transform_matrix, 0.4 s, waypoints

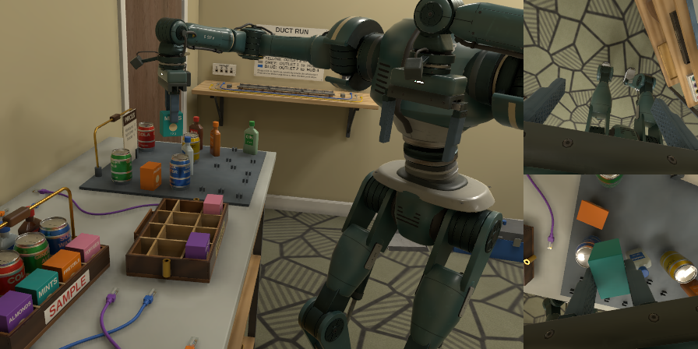R 406 -492 1011, 0 -1 -100, -30 -95 1, 35. L 321 145 1092, 0 0 -100, 0 -100 0, 110. Base. Camera 1029 528 1304, -64 -68 -35, -75 66 6
right matrix: 0.954 -0.299 -0.003 0.406 -0.299 -0.954 -0.007 -0.492 0.000 0.008 -1.000 1.011; gripper: 0.035
left matrix: 1.000 0.001 -0.001 0.321 0.001 -1.000 -0.001 0.145 -0.001 0.001 -1.000 1.092; gripper: 0.110
base: 0.000 0.000 0.000

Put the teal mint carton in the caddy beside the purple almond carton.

right matrix: 0.993 0.119 -0.002 0.460 0.119 -0.993 -0.004 -0.357 -0.002 0.004 -1.000 1.011; gripper: 0.033
left matrix: 1.000 0.001 -0.001 0.321 0.001 -1.000 -0.002 0.145 -0.001 0.002 -1.000 1.092
